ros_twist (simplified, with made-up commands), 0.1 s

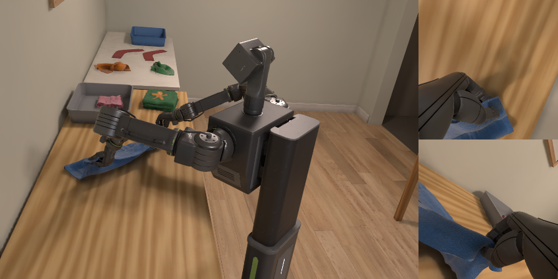R 651 -207 120, 31 4 -95, 94 12 31, 0, tips 11 37 102, 16 50 105, 3 51 105, -10 45 102, -23 46 92. L 632 204 118, 86 34 -38, 41 0 91, 0, tips 14 -33 105, 18 -45 106, 3 -42 106, -10 -38 103, -23 -40 92. Base. Camera -528 1046 964, 51 -73 -46, -78 -61 10

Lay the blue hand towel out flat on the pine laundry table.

right_twist: {linear: {x: -0.098, y: -0.003, z: -0.053}, angular: {x: -0.03, y: 0.10, z: 0.03}}
right_gripper: {position: 0.000}
right_thumb: {thumb_x: 0.000, thumb_y: 0.000, thumb_z: 0.000}
right_index: {index_x: 0.000, index_y: 0.000, index_z: 0.000}
right_middle: {middle_x: 0.000, middle_y: 0.000, middle_z: 0.000}
right_ring: {ring_x: 0.000, ring_y: 0.000, ring_z: 0.000}
right_little: {little_x: 0.000, little_y: 0.000, little_z: 0.000}
left_twist: {linear: {x: -0.093, y: 0.007, z: -0.048}, angular: {x: 0.00, y: 0.00, z: 0.00}}
left_gripper: {position: 0.000}
left_thumb: {thumb_x: 0.000, thumb_y: 0.000, thumb_z: 0.000}
left_index: {index_x: 0.000, index_y: 0.000, index_z: 0.000}
left_middle: {middle_x: 0.000, middle_y: 0.000, middle_z: 0.000}
left_ring: {ring_x: 0.000, ring_y: 0.000, ring_z: 0.000}
left_little: {little_x: 0.000, little_y: 0.000, little_z: 0.000}
cmd_vel: {linear: {x: 0.000, y: 0.000}, angular: {z: 0.00}}
